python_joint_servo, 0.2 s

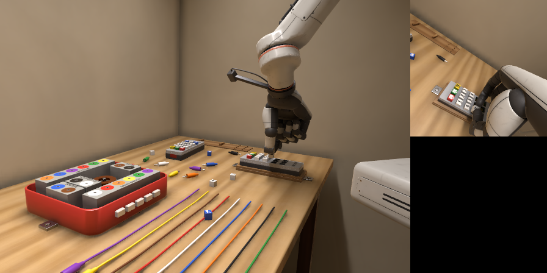R joints -43 14 131 -66 56 119, 453 188 61, 2 5 -100, 63 -77 -3, 0, tips 24 50 156, 26 78 157, 9 64 89, -14 60 80, -31 60 73. Torso joints 493. Base. Camera -249 635 281, 92 -32 -21, -32 -95 3
arm.servo_j([-0.743, 0.237, 2.292, -1.160, 0.978, 2.082])
arm.gripper.move(0.000)
arm.move_thumb(0.024, 0.050, 0.156)
arm.move_index(0.026, 0.078, 0.157)
arm.move_middle(0.009, 0.064, 0.089)
arm.move_ring(-0.014, 0.060, 0.080)
arm.move_little(-0.031, 0.060, 0.073)
torso.move(0.493)
base.move(0.000, 0.000, 0.000)

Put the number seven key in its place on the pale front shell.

arm.servo_j([-0.737, 0.243, 2.292, -1.153, 0.992, 2.078])
arm.move_thumb(0.026, 0.062, 0.149)
arm.move_index(0.028, 0.067, 0.151)
arm.move_ring(-0.014, 0.061, 0.079)
